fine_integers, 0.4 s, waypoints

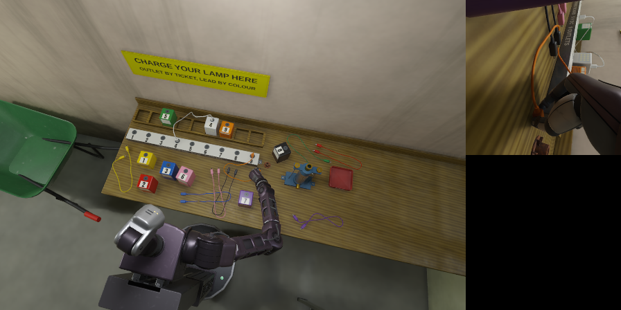R 526 -283 12, 65 -22 -73, 32 95 0, 2, tips 12 28 104, 13 49 105, 5 36 57, -8 34 51, -18 33 46. Base. Camera 68 -261 1387, 36 9 -93, 21 -98 -1
52595,-28292,1151,3896,23651,-1522,188,1152,2812,10425,1319,4877,10543,546,3642,5680,-789,3353,5105,-1779,3321,4598,0,0,0

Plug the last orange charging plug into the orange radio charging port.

52595,-28292,3651,3894,23650,-1524,32,1542,4913,9641,1705,2819,9635,551,3755,5290,-787,3455,4788,-1791,3496,4285,-28,-13,-4
